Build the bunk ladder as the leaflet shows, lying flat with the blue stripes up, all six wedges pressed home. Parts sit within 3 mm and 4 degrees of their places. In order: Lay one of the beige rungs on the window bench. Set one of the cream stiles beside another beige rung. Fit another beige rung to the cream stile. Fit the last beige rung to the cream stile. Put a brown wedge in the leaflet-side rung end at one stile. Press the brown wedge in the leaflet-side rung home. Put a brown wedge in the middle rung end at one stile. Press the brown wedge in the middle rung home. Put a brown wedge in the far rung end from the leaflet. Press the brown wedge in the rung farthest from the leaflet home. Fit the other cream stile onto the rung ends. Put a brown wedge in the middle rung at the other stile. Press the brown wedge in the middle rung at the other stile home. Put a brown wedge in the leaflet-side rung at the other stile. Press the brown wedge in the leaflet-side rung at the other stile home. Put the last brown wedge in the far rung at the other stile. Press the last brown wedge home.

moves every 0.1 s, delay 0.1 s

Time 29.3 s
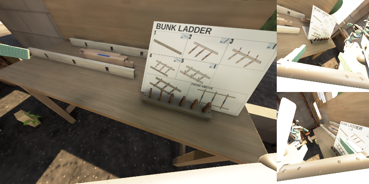C549 R563498279419521555558513580110e649550232 L451514287586542529546459422110e375561254 E495549

hold
R500498500 L500498500
R500493499e500494501 L500493499e495489493
R500487499e499488501 L500487499e492481488
R500481499e500483500 L500481499e493475488
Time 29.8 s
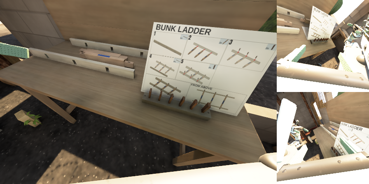C549 R563498279419521555558513580110e649550232 L451514287586542529546459422110e374561253 E495549

R500477499e500477499 L500477500e495472491
R500473500501500500500e501472498 L500472500501500500500e496469493
R500472500e501472497 L500472500e497470495
R500476500e501475498 L500476500e498473495
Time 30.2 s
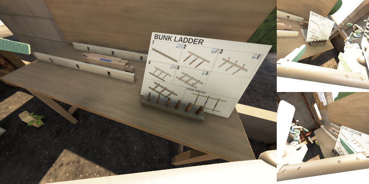C549 R563496282419520555558512581110e649550235 L451513290586541529546459421110e372558252 E495549

R500479500e500478498 L500479500e498477495
R500479500e500479499 L500480500e499478495
R500479500e500479499 L500479500e499477495
R500478500e500478498 L500478500e499475495
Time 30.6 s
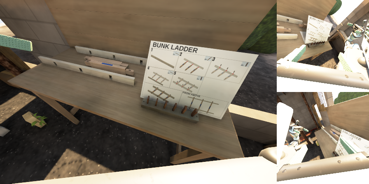C549 R563496284419520555558512581110e649548237 L451512292586541529546459421110e371556253 E495549

R500478500e500477498 L500477500e499475495
R500478500e500477498 L500478500e499475495
R500478500e500477498 L499478500e499476494
R500478500e500478498 L499479500e499475494
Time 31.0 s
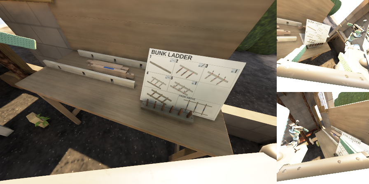C549 R562496287419520555558512581110e649549239 L451513295586541529546460421110e370556254 E495549

R500480500e500480498 L500480500e499476493
R500485501e499485499 L500485501e498479491
R500492502499500500500e498491501 L500491502499500500500e498485490
R500498502 L500499502e499493494
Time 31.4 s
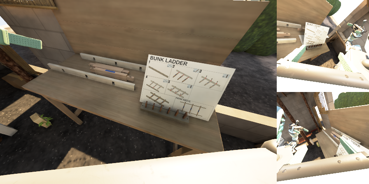C549 R562499291419520555558513581110e648550242 L450515299586542529546459421110e369556254 E495549

hold
hold
hold
hold
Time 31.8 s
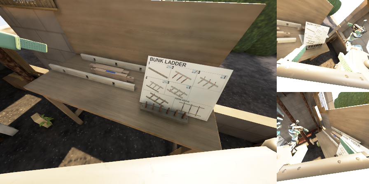C549 R562500292419521555558513580110e648552243 L450517300586542529546459421110e369556253 E495549

E501500
E509498
E519496
E522495
hold
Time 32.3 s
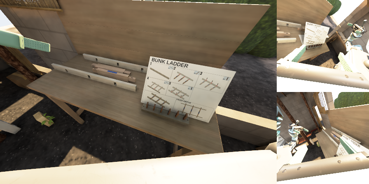C549 R564500290421521557560513579110e648552238 L452517302587542526544459420110e370556257 E497549

hold
hold
hold
hold
hold
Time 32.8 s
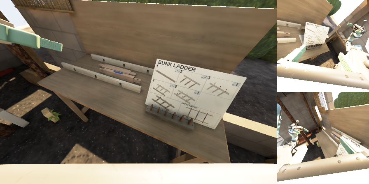C548 R567501287424521562565513575110e648552230 L456517304588542521539459418110e371556265 E500548

hold
R500501501
R500506506498500497500
R500515516496501493500
R502527527494502488500
R506539534491502484500
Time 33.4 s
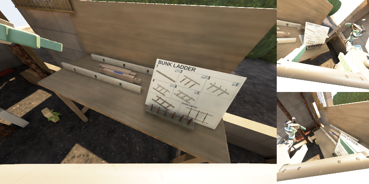C548 R567505292426529561566511574110e649549229 L456517304588542521539459418110e371556265 E500548

R511549536489501482500
R516554533489501481500
R519555528489501481500
R520549520490501483500e497467495
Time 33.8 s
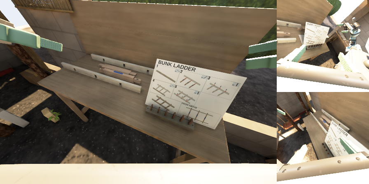C548 R573530308441560554570504571110e649531224 L456517304588542521539459418110e371556265 E500548

R518537512493501487500e496475497
R512521506496500493500
R505508502498500497500
hold
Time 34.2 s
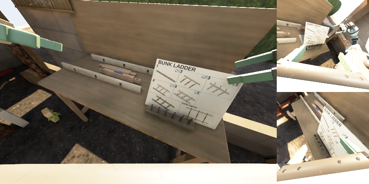C548 R579540312450571549570500571110e648524224 L456517304588542521539459418110e371556265 E500548

R500499500
hold
hold
B501502499
B503505498
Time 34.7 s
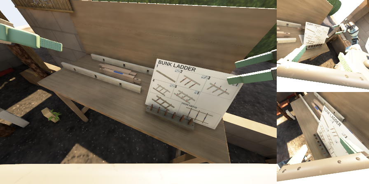C548 R579540312450571550570500571110e648524224 L456517304588542521539459418110e371556265 E500548

B504508497
B506511495
B508514494
B510517493
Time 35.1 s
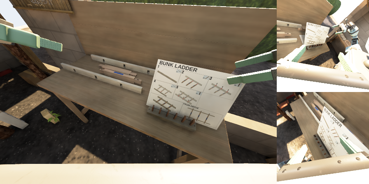C548 R579540312450571550570500571110e648524224 L456517304588542521539459418110e371556265 E500548

B512520492
B513523490
B515526489
B516528488
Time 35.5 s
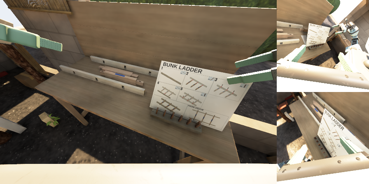C548 R579540312450571550570500571110e648524224 L456517304588542521539459418110e371556265 E500548

B517530487
B519532486
B520533486
B520535485
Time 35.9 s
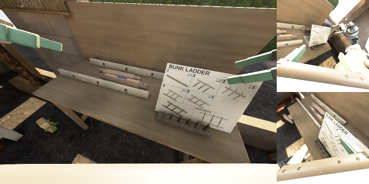C548 R579540312450571550570500571110e649524224 L456517304588542521539459418110e373556263 E500548

B521536484
B522537484
B522538484
B522539483
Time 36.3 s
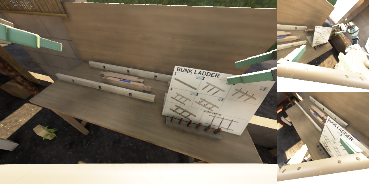C548 R579540312450571550570500571110e650524223 L456517304588542521539459418110e373556263 E500548

B523539483
B523539484
B522538484
B522537484
